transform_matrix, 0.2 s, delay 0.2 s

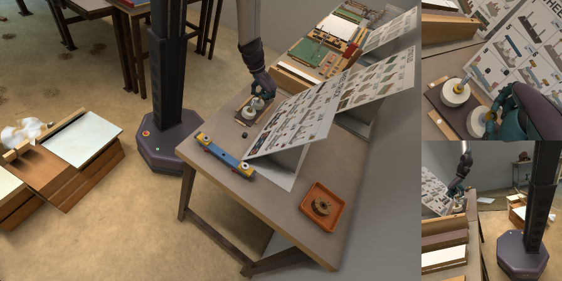R 462 101 880, 0 0 -100, 87 50 0, 6, tips 17 32 107, 18 61 108, 6 44 64, -10 43 57, -22 41 52. Base. Camera 790 -553 1412, -39 49 -78, 62 77 17
matrix: -0.501 0.865 0.002 0.462 0.865 0.501 0.001 0.101 0.000 0.002 -1.000 0.880; gripper: 0.006; thumb: 0.017 0.032 0.107; index: 0.018 0.061 0.108; middle: 0.006 0.044 0.064; ring: -0.010 0.043 0.057; little: -0.022 0.041 0.052
base: 0.000 0.000 0.000

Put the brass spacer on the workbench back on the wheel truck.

matrix: -0.501 0.865 0.003 0.462 0.865 0.501 0.002 0.101 0.000 0.004 -1.000 0.857; gripper: 0.000; thumb: 0.017 0.035 0.105; index: 0.019 0.056 0.106; little: -0.021 0.041 0.052
